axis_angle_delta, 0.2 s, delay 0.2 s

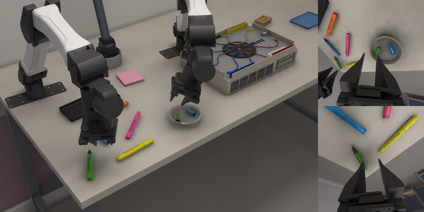R 475 -229 69, 12 -2 -99, 48 87 4, 40. L 419 41 69, -10 -37 -92, 54 76 -36, 34. Camera 1299 -520 822, -70 39 -60, 50 86 -2

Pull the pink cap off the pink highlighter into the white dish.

right position: -4.0 6.8 0.4; rotation: 0.43 0.75 -0.50 14.3
left position: -2.4 -0.6 3.2; rotation: -0.87 0.30 -0.38 12.5; gripper: 3.4
